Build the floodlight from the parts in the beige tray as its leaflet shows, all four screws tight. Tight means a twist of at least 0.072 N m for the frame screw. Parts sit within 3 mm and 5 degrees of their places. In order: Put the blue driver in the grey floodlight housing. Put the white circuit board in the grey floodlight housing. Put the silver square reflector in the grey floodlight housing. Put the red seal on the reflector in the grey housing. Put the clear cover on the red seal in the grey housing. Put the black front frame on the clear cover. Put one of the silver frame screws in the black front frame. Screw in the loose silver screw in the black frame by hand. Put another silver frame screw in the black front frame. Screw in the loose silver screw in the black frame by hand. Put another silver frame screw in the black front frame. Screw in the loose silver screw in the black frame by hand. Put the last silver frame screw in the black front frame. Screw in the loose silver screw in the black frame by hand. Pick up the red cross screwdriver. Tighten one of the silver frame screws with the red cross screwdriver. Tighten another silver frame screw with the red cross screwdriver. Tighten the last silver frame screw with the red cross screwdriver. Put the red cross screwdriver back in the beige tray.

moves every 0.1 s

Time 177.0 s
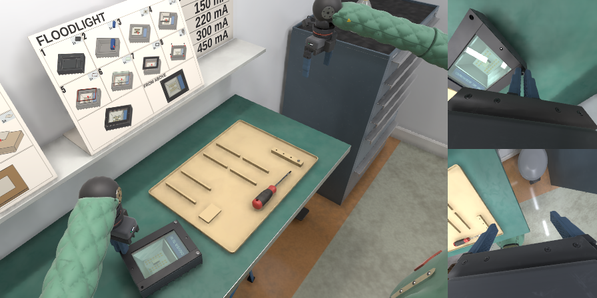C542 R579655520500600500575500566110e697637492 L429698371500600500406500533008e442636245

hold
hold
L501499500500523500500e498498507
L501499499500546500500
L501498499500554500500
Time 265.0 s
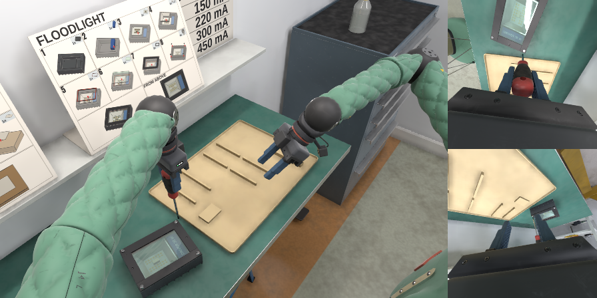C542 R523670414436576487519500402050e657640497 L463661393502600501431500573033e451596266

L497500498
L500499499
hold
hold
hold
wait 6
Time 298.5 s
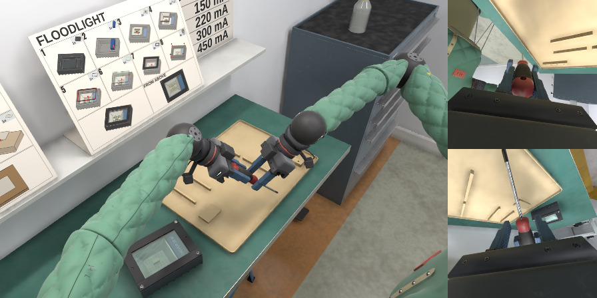C542 R515679412436576487519500402050e648644497 L511672411570571513481500598033e440619282

R501499499500500500460
R501499500500500500460
R502499500500500500469
R502498500
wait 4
L501499500500499500529
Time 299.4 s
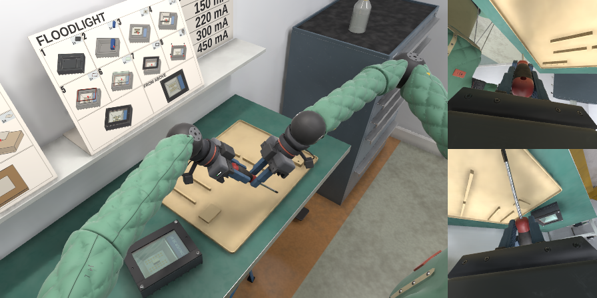C542 R515679412436576487519500402026e648644497 L511672411570570513481500598033e440619283

hold
hold
hold
hold
hold
L500497499
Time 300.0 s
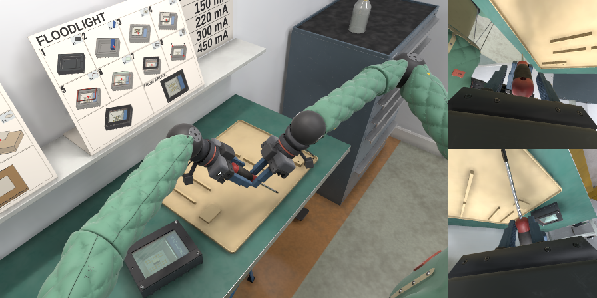C542 R515679412436576487519500402026e648644497 L511672411570570514480500598062e440619282

L498495499
L493490498
L488485497
L485481496
L484480496
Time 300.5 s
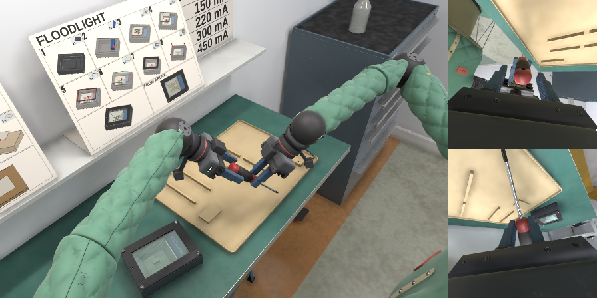C542 R515679412436576487519500402026e648644497 L505665410570570514480500598062e440619279

L486483496e501497500
L491489498
L497493499
L500497500
L501498500
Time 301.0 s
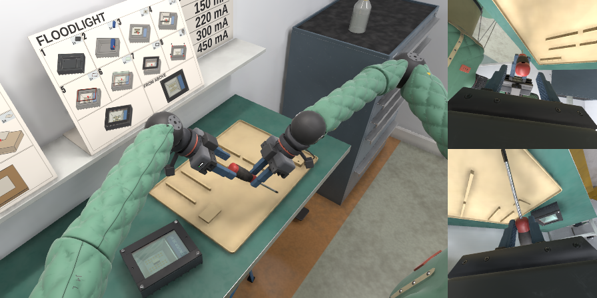C542 R515679412436576487519500402026e648644497 L501661409570570514480500598062e441618277

hold
hold
L498498495500500502500
L494497489499500505500
R504500501501498498500 L489495480498500509500
R507502504501495495500 L482493471497500513500e505491480
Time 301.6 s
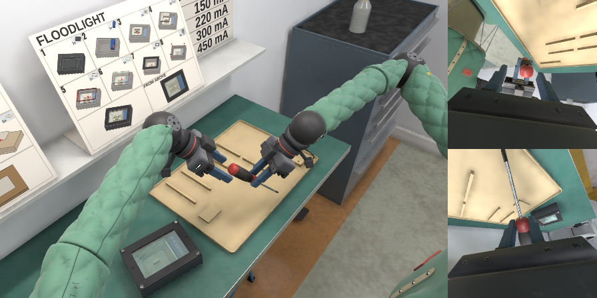C542 R515679412437577487521500402026e648643497 L497661404564576513480500598062e442617272

R512504508503490490500 L475491461497501516500e508488472
R517506512505486486500 L471489455496501518500e509490468
R519508513506484483500 L473489458496500518500e508494471
R518510514507483482500 L478492466496500515500e506497478
R519512516509482482500 L484494476497500511500e504498487
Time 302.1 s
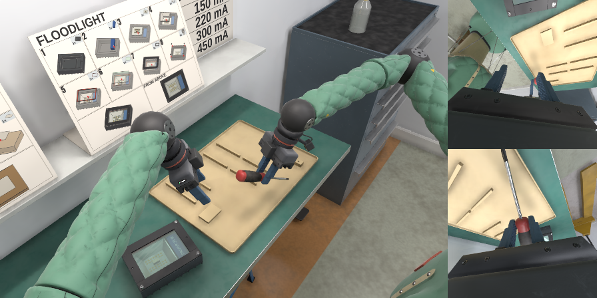C542 R523684418464591482545500411026e649639496 L483656383539592508481499598062e446613254

R519514516510483484500 L491496487498500506500e502498495
R518517516511483484500 L497497494499500503500
R517519515512483485500
R513521512512485488500
R510523509511488491500
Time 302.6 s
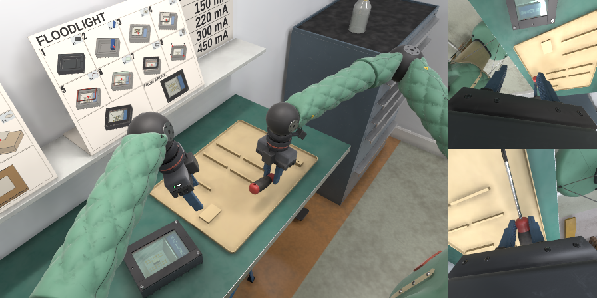C542 R532694426495600495571500430026e642636495 L480656380534594507480500598062e447612251

R507526505506494495500
R504527502502498498500
R502521501e495511501
R501512500
R501508499
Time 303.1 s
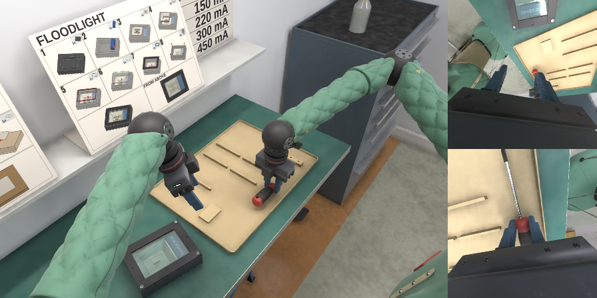C542 R533707428500600500575500434026e639640495 L480656380534594507480500598062e447612251

R502506499
R501503500
hold
hold
hold
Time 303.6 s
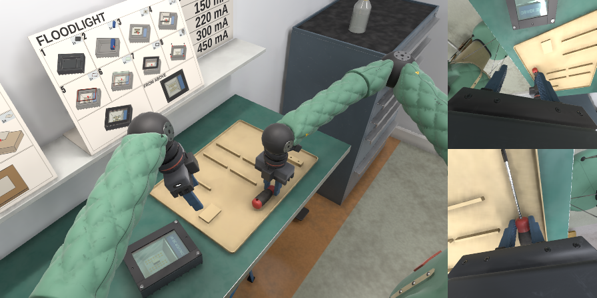C542 R533709428500600500575500434026e639641495 L480656380534594507480500598062e447612251

R502498500500500500514 L501503500500499501500
R502498500500500500510 L500508501499497503500
R501494500 L499516502498495505500
R501488500 L498525503498492507500
R502477499 L496536504497489509500
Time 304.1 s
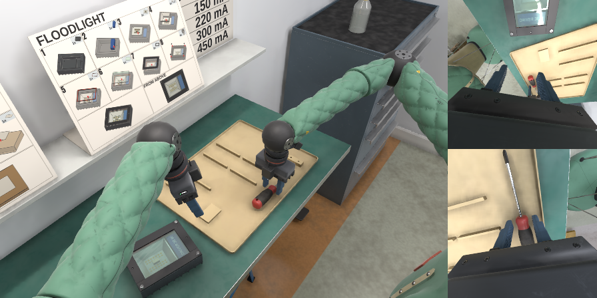C542 R534706428500600500575500434040e639640495 L479666381525597507471500596062e447612252

R505467498500500500540 L495543505496487511500e497497515
R512460495 L495545505496486512500e498493520
R519457493 L496543504495486512500e497494524
R520460492 L496536503495488510500e494501524
R518469493 L497528503496491508500e491512521
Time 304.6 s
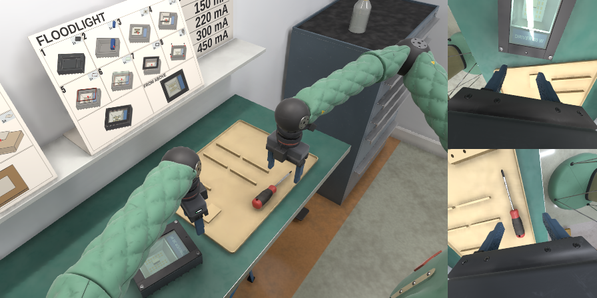C542 R541685425500600500575500434080e645630494 L476689383504600502449501586062e445611260

R513478495 L498520501497494505500e492512516
R508487497 L499511501499496503500
R505493498 L500503501
L502500500
hold
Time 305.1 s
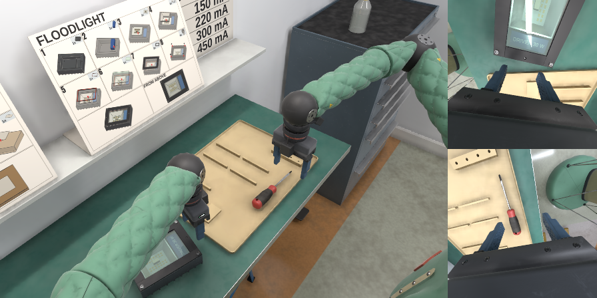C542 R544680423500600500575500434080e648627494 L475694384500600500444500583062e443614264

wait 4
L501498500
hold
hold
L501503500
L501509500
L501517500
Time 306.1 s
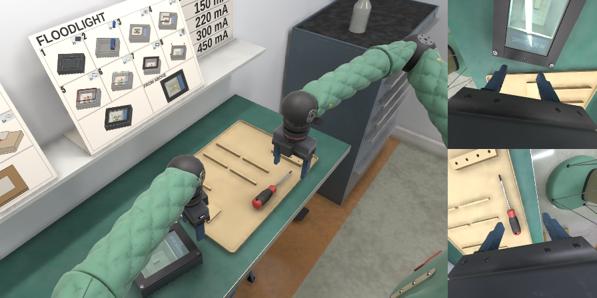C542 R544680423500600500575500434080e648627494 L475696384500600500444500583062e443615264

L501522499
L498518497
L494510495
L491503492
L488502490
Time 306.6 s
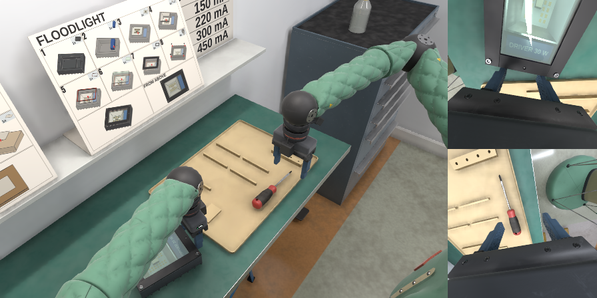C542 R544680423500600500575500434080e648627494 L473703383500600501445500583062e442619263

L487502490e497515493
L487501491e497516495
Le498509499
hold
hold
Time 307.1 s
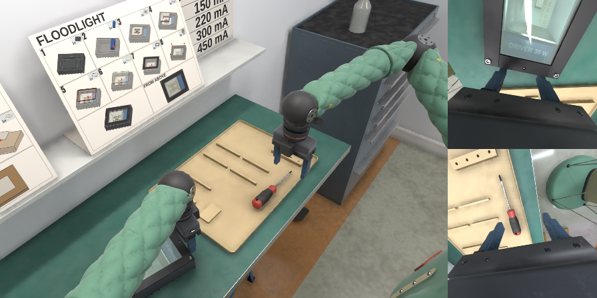C542 R544680423500600500575500434080e648627494 L469704380501600501445500583062e441624258

hold
R501498500 L499500498
L500499498
L502496500
L505489502
L506477503
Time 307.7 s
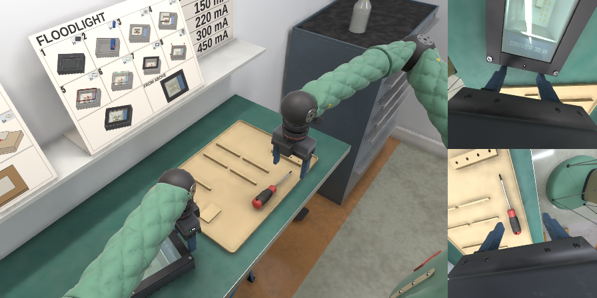C542 R543680423500600500575500434080e648627494 L469701380501600501444500583062e441623259

L507467504
L509458505
L511455506e505480511
L511459507
L510467506
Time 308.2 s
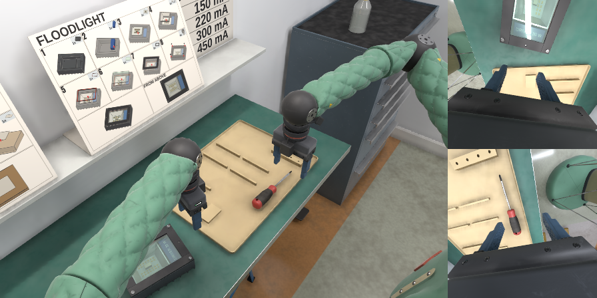C542 R544680423500600500575500434080e648627494 L474680383500600501444500583062e444614261

L507478504
L504488502
L502494500
hold
L502498500
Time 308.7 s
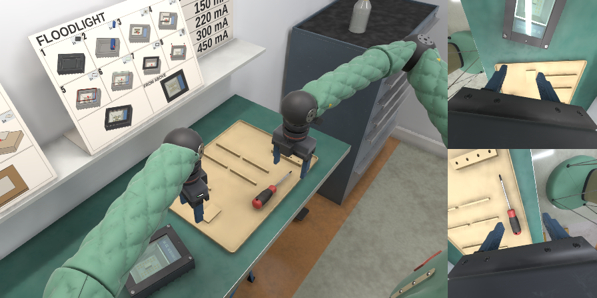C542 R544680423500600500575500434080e648627494 L475675384500600500444500583062e444612262

hold
hold
hold
hold
hold
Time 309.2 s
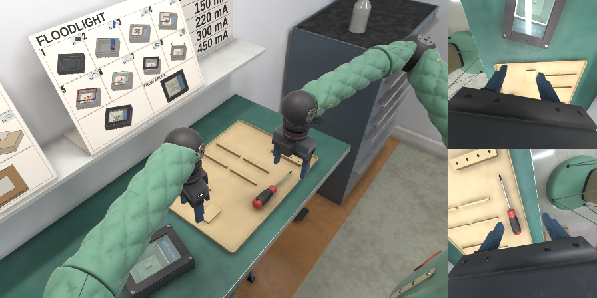C542 R544680423500600500575500434080e648627494 L475675384500600500444500583062e444612262

hold
hold
hold
hold
hold
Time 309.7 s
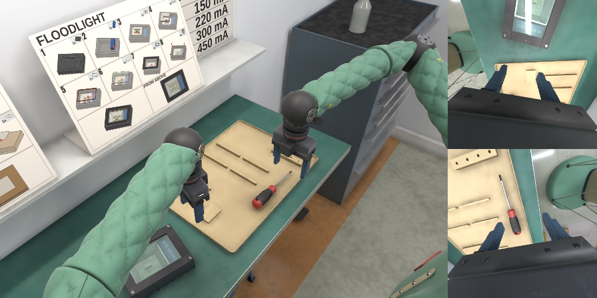C542 R544680423500600500575500434080e648627494 L475675384500600500444500583062e444612262

done
